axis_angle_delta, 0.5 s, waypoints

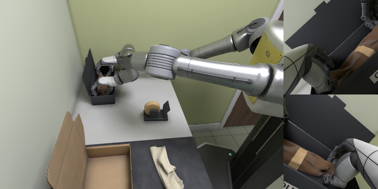R 911 -157 847, 35 14 -93, 86 33 38, 34, tips 14 25 134, 25 76 135, 6 76 135, -12 76 131. L 836 27 845, 35 14 -93, -91 -19 -37, 34, tips 15 -26 134, 25 -76 136, 6 -76 136, -11 -76 131. Base. Camera 420 674 1464, 20 -74 -65, -96 -27 1

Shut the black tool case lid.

right position: -2.1 -0.7 9.2; gripper: 3.5; thumb: 0.0 0.0 0.0; index: 0.0 0.0 0.0; middle: 0.0 0.0 0.0; ring: 0.0 0.0 0.0
left position: -2.0 -0.7 9.1; rotation: -0.26 0.87 0.42 0.1; gripper: 3.4; thumb: 0.0 0.1 0.0; index: 0.0 0.0 0.0; middle: 0.0 0.0 0.0; ring: 0.0 0.0 0.0
base: 0.0 0.0 0.0
